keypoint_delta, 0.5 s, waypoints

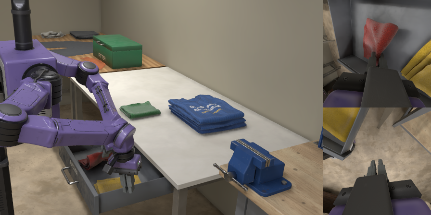R -76 696 1016, 12 99 7, 95 -9 -29, 9. L -208 773 1381, -24 87 43, 42 50 -76, 11. Base. Camera 1546, 2 37 93, 100 -5 0

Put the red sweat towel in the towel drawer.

R500500500495500502504499499 L500513497527514455528531451 B500500500
